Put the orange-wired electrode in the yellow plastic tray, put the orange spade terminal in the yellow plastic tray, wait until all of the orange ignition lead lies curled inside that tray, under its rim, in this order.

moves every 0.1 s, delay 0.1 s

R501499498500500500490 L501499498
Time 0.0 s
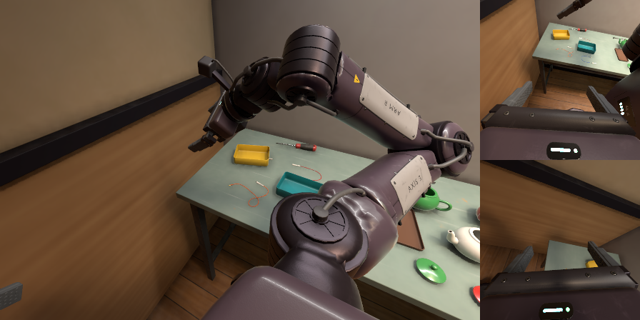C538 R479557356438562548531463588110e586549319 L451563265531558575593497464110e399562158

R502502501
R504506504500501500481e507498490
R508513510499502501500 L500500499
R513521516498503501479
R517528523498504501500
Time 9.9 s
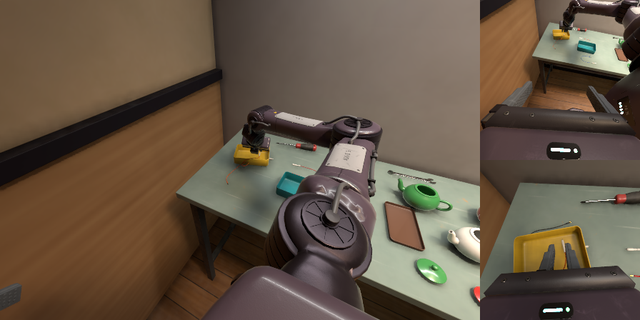C538 R522625432515574565597501476021e569557338 L451563265531558575593496464110e400562157

R470490462506490499500
R468493460507490499500e509502493
R468498460507490499500e506504495
R469502461506490500503
R470509461506490500500
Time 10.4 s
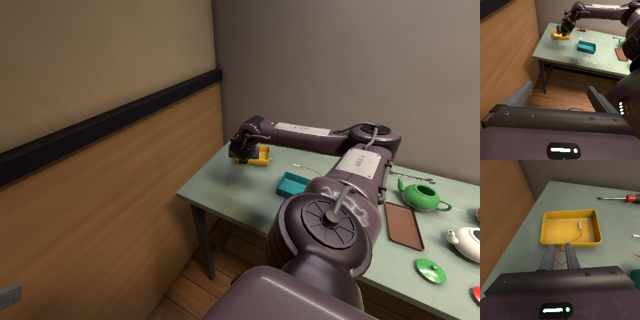C538 R504622412504566575600500495021e574558334 L451564265531558575593496464110e400562157

R471515461506490500500
R474516466505491500500
R478515471504493500500
R485511479503495500500
R491506487502496501500
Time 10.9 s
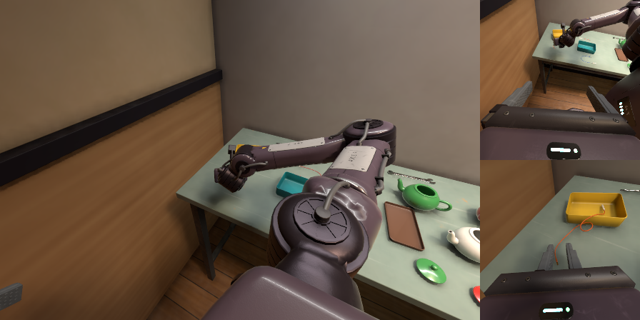C538 R490630394492558581599500510024e571556337 L451563265531558575593497464110e400562157

R496502493
hold
hold
hold
R501502501500500500497
R501506502500499499496
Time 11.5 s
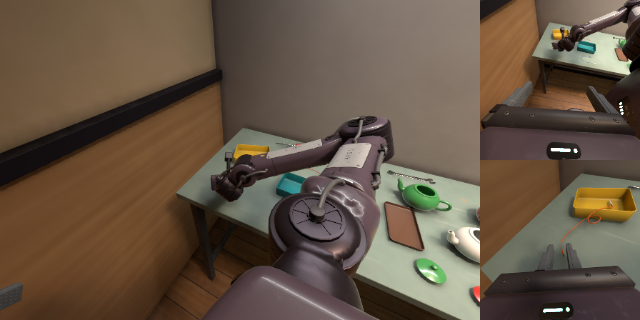C538 R488631392489557581599501513024e570555337 L451563265531558575593497464110e400562157

R501511504501497499500
R502514506501496500500
R501513505
R501510504500498500500
R500507502
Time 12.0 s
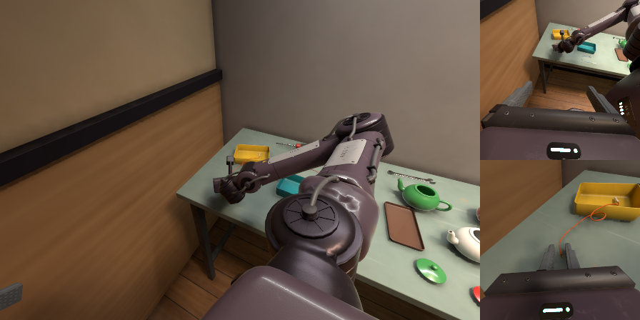C538 R489638395486557581599500517020e568553339 L451563265531558575593497464110e400562157

R501503500
R500501499
R500501499500500500480
hold
hold
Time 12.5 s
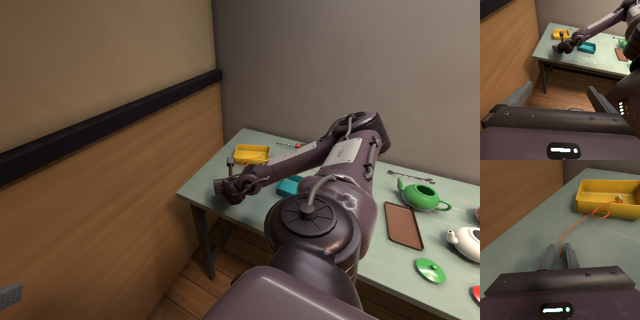C537 R489640396486557581598500518020e568553339 L451564265531558575593497464110e399562158

hold
hold
hold
hold
hold
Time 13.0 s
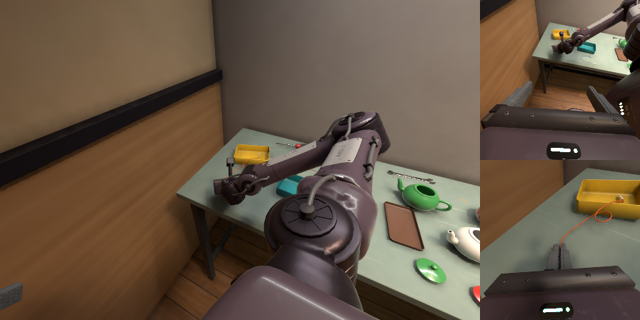C537 R489639396485557581598500518003e568553339 L451564265531558575593496464110e400562158

R503498500499499500500
R504494500499497500500
R504486500500495501500e516497486
R505480499500493500500
R506474498500491500500
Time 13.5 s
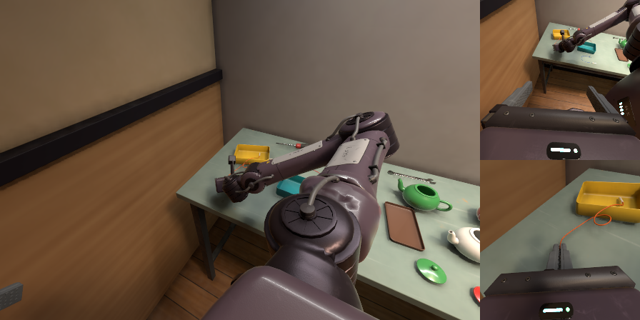C538 R490636396481558579597500523003e574552333 L451564265531558575593496464110e400562157

R507472499500489500500
R506472503500488500500
R506475507500487500500
R507481513500486500500
R508486519499485499500e509497487
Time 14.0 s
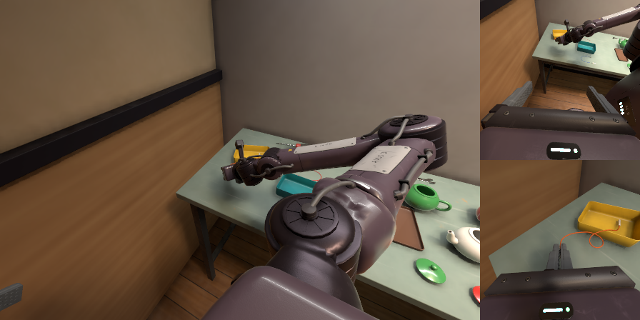C538 R493622398464558573590500544003e584547322 L451564265531558575593496464110e399562157

R509490525498484499500
R509492529498483499500
R509494529499483498500
R508495528499483498500
R508495528498484499500
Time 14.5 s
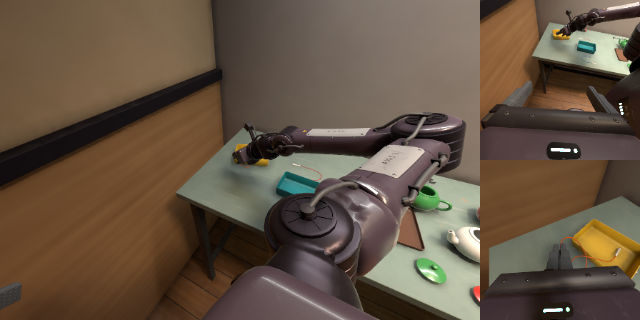C538 R498618413445561557572499570003e583546323 L451563265531558575593497464110e399562157

R510496529497485498500
R510501528497489497500
R510507527497493496500
R510513527496498494500
R510518526496502493500
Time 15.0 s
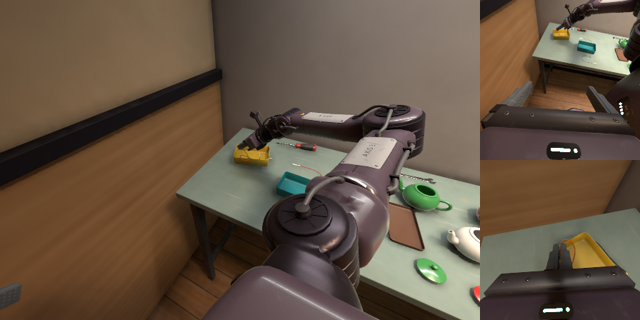C538 R503620429439568540555501583003e572547335 L451563265531558575593497464110e399562157

R509519522496504493500
R508516518497504494500
R506511512498503496500
R504506507499502498500
R502502502499501499500
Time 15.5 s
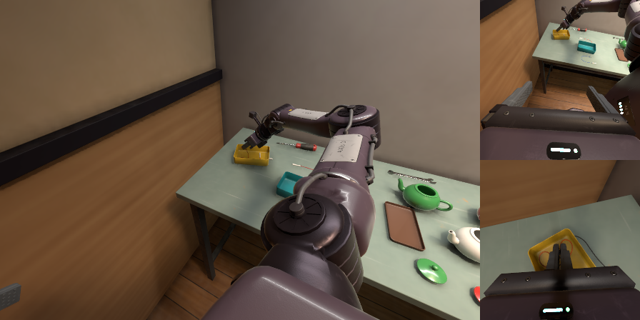C538 R507629440448576538560500580003e563551342 L451563265531558575593497464110e400562156

hold
hold
hold
hold
hold
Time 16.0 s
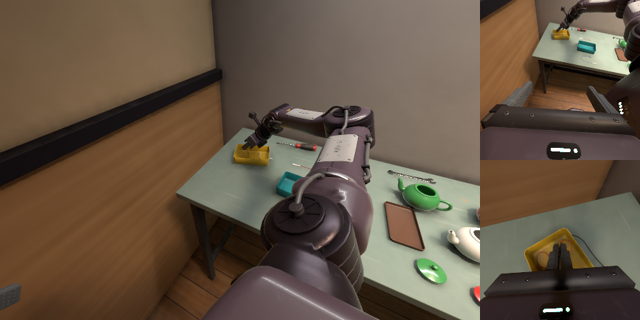C538 R507629440448577538560501580003e563551342 L451563265531558575593497464110e400562157

hold
hold
hold
hold
hold
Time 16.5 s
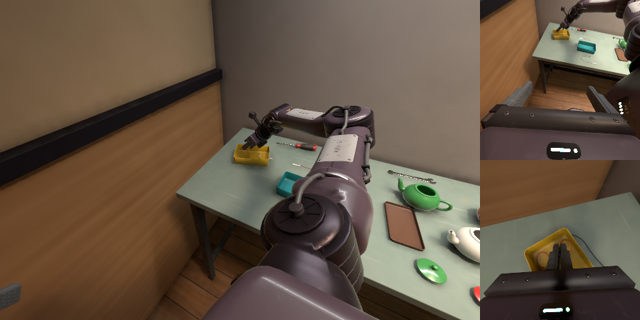C538 R507629440448577538560501580003e563551342 L451563265531558575593497464110e400562157

hold
hold
hold
R501501498
R501503498501501500500
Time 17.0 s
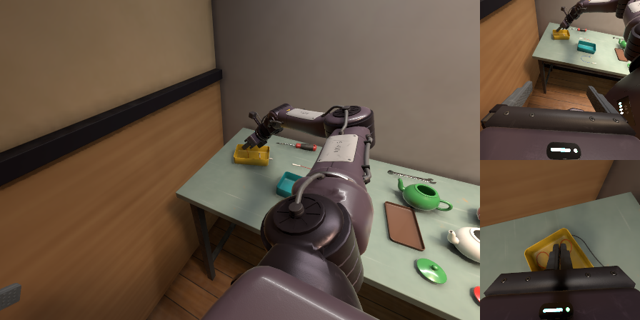C538 R507629440448577538560501580003e563551342 L451563265531558575593497464110e400562157

R501507497501503500500
R501510497500503500500
R501512496500503500500
R501511497501503500500
R501508497501503500500
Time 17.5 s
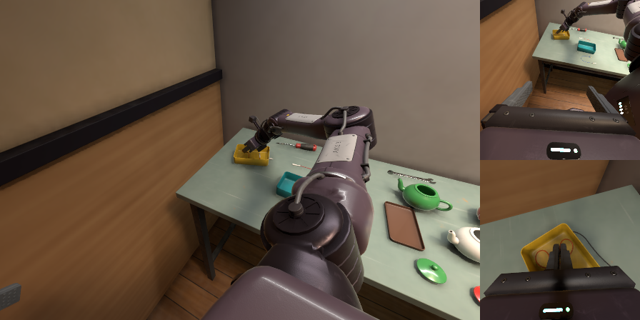C538 R508635439450577541564500577003e563552342 L451563265531558575593497464110e400562157

R501504498500502500514
R501501498
hold
hold
hold
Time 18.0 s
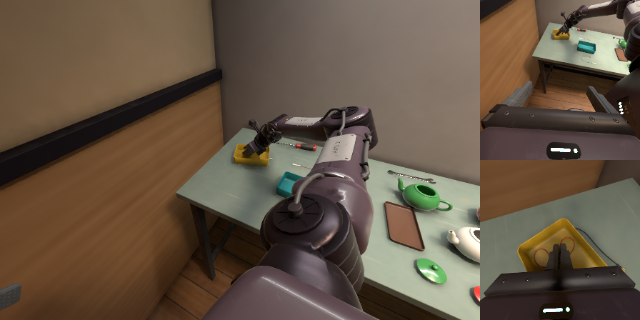C538 R508637439452577542566500575011e563552342 L451563265531558575593497464110e400562157

hold
hold
hold
R500496499
R501492498500500500503
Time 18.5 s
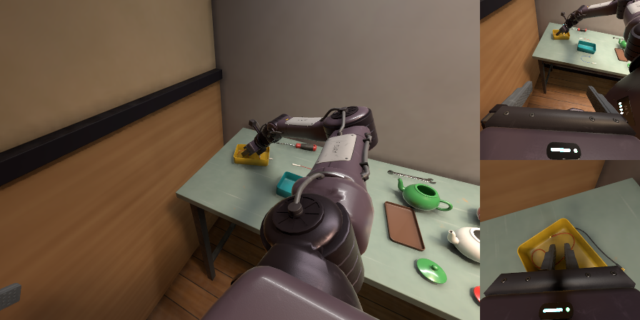C538 R508637439452577542566500575017e563552342 L451563265531558575593497464110e400562157

R502485497
R503480496500500500521
R506474493501502501500e513496491
R510471489502504502526e521493484
R515469484504507503500e527489477
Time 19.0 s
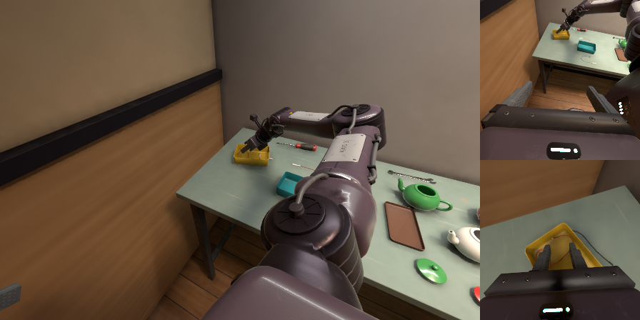C538 R510627437452576544567500574044e570549337 L451563265531558575593496464110e400562156

R518469479505510504519e531489470
R520469476506512505500e532491465
R522471475506513505500
R520474477506512505500
R517480480505509505500
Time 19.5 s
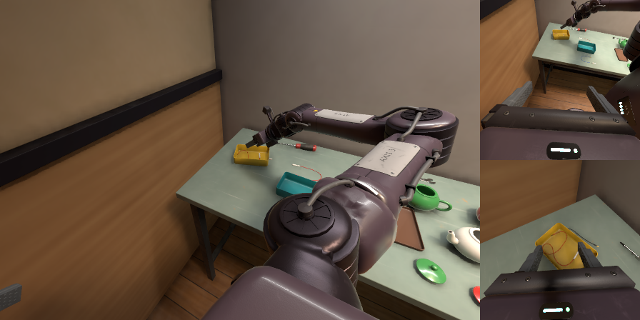C538 R520611426457566561581499558071e586544317 L451564265531558575593497464110e399562157

R512486486503506503500
R508490492502504502500
R503494496
hold
hold
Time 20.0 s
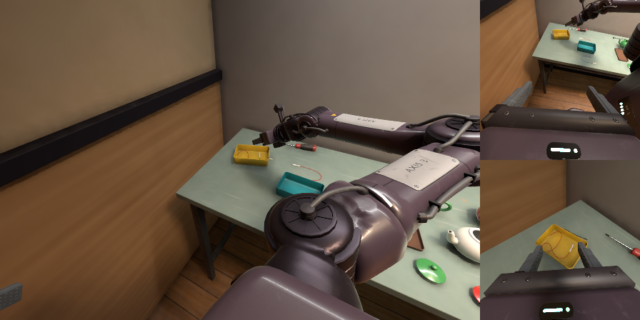C538 R525606421460562568586500551071e590543311 L451564265531558575593496464110e399562157

hold
hold
hold
hold
hold
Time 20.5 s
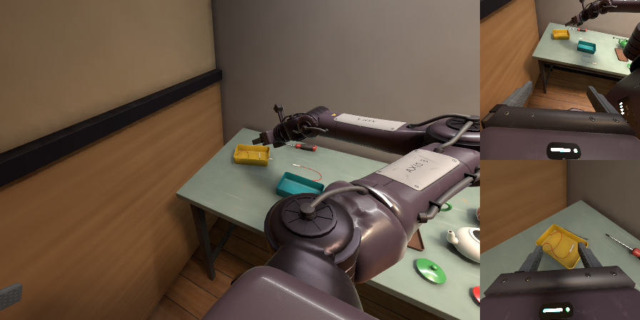C538 R525606421460562568586500551071e590543311 L451564265531558575593497464110e399562157

hold
hold
hold
hold
hold
